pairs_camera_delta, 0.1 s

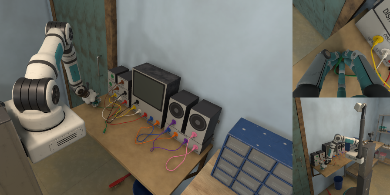R -372 30 1419, 24 35 90, 72 56 -41, 17, tips 0 -16 146, 15 -5 147, 10 13 147, -9 16 147, -16 -6 147. Base. Camera 853, 7 -83 -55

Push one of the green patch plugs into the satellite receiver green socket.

position x=+1 y=-6 z=-5 rotation rx=-0.3 ry=-0.1 rz=+0.0 grip=+4 thumb thumb_x=+0 thumb_y=+0 thumb_z=-1 index index_x=+0 index_y=+0 index_z=-1 middle middle_x=+0 middle_y=+0 middle_z=-1 ring ring_x=-14 ring_y=-6 ring_z=+1 little little_x=-7 little_y=+10 little_z=+1 | base forward=+0 left=+0 turn_left=+0.0
